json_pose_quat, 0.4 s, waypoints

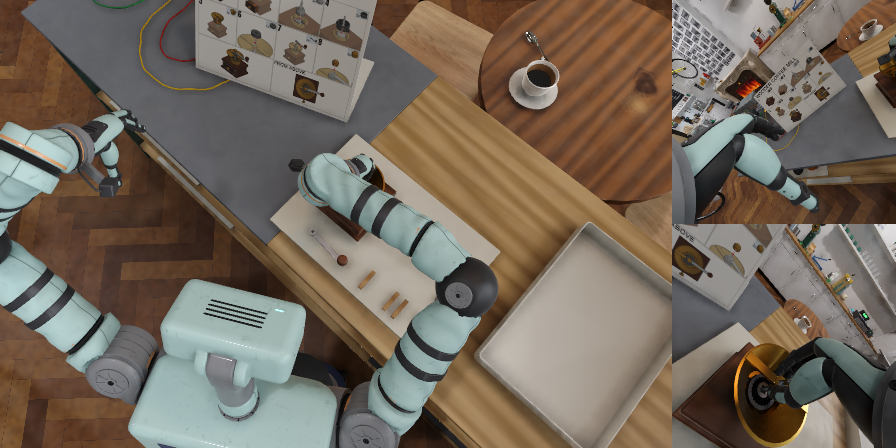R 575 -107 141, -3 -2 -100, 84 -54 -1, 11, tips 12 26 104, 18 49 105, 3 51 105. L 445 247 371, 0 0 -100, -100 0 0, 81, tips 13 10 103, 18 -89 104, 3 -90 105. Base. Camera 184 -149 1073, 30 6 -95, 22 -98 0
{"right": {"position": [0.575, -0.107, 0.141], "rotation": [0.001, 0.876, 0.482, -0.016], "gripper": 0.011, "thumb": [0.012, 0.026, 0.104], "index": [0.018, 0.049, 0.105], "middle": [0.003, 0.051, 0.105]}, "left": {"position": [0.445, 0.247, 0.371], "rotation": [0.001, 0.707, -0.707, 0.000], "gripper": 0.081, "thumb": [0.013, 0.010, 0.103], "index": [0.018, -0.089, 0.104], "middle": [0.003, -0.090, 0.105]}, "base": [0.000, 0.000, 0.000]}

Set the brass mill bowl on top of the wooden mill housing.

{"right": {"position": [0.575, -0.107, 0.136], "gripper": 0.013, "thumb": [0.013, 0.025, 0.104], "index": [0.018, 0.051, 0.105], "middle": [0.004, 0.052, 0.105]}, "base": [0.000, -0.001, 0.000]}
